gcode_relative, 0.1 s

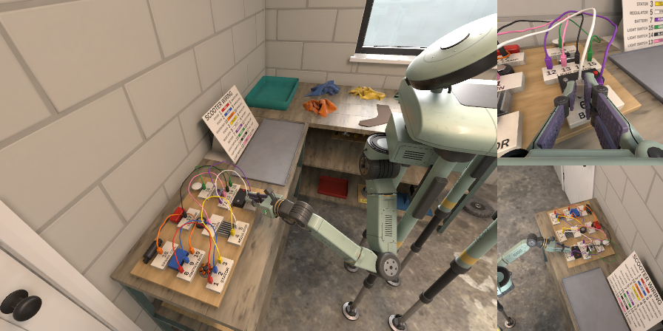R 685 192 72, 87 -35 -34, -37 -93 1, 12. Base. Camera 439 808 812, 28 -71 -64, -94 -33 -5

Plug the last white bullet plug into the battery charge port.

G91 G1 X-0.6 Y0.2 Z-5.5 A0.0 B0.0 C0.0 S7.4
